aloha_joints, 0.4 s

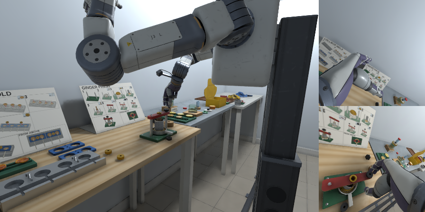R joints 82 37 -111 133 -134 108 -27, 405 -174 175, 8 4 -100, 61 -79 2, 52, tips 15 14 124, 24 80 125, 7 81 125, -10 40 66, -22 39 60. L joints 62 35 -14 117 63 -85 96, 553 137 605, 24 -91 -34, -95 -29 9, 96, tips 15 12 123, 21 -106 124, 4 -106 125, -13 -107 122, -28 -104 102. Torso joints 836. Base. Camera 2 779 368, 42 -89 -19, -90 -43 1
[1.090, 0.618, -0.236, 2.041, 1.105, -1.482, 1.684, 1.00, 0.015, 0.012, 0.123, 0.021, -0.106, 0.124, 0.004, -0.106, 0.125, -0.013, -0.107, 0.122, -0.028, -0.104, 0.102, 1.439, 0.651, -1.944, 2.329, -2.347, 1.878, -0.466, 0.54, 0.015, 0.014, 0.124, 0.024, 0.080, 0.125, 0.007, 0.081, 0.125, -0.010, 0.040, 0.066, -0.022, 0.039, 0.060, 0.836, 0.000, 0.000, 0.000]

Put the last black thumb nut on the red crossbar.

[1.089, 0.619, -0.236, 2.042, 1.106, -1.482, 1.684, 1.00, 0.015, 0.012, 0.123, 0.021, -0.106, 0.124, 0.004, -0.106, 0.125, -0.013, -0.107, 0.122, -0.028, -0.104, 0.102, 1.487, 0.454, -1.989, 2.268, -2.094, 1.935, 0.030, 0.54, 0.015, 0.014, 0.124, 0.024, 0.080, 0.125, 0.007, 0.081, 0.125, -0.010, 0.040, 0.066, -0.021, 0.039, 0.060, 0.836, 0.000, 0.000, 0.000]
